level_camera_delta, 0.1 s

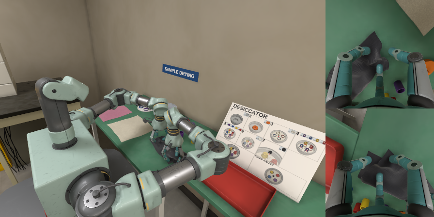R 80 598 637, 8 99 -10, -63 13 77, 49, tips 0 -30 147, 30 17 147, -29 16 147. L -9 597 811, -4 99 13, -32 -14 94, 49, tips 0 32 147, 29 -16 147, -29 -16 147. Base. Camera 616, 1 44 90, 100 -3 0

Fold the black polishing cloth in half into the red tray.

R500503501499500500481t500505500i495498500m505497500 L501503499500500501490t500494500i495502500m505502500 B500500500
